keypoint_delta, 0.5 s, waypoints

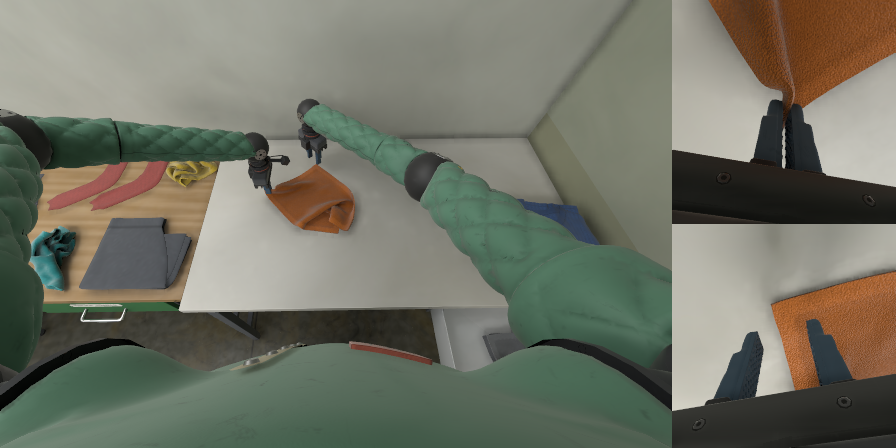R -85 793 794, 0 100 0, 70 0 -72, 40. L -250 799 637, 0 100 0, 0 0 -100, 5. Base. Head 0 58. Camera 1673, 0 85 52, 100 0 0

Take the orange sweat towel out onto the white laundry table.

R498544502507503491506498490 L500500500500500496500500505 B500500500 E500500
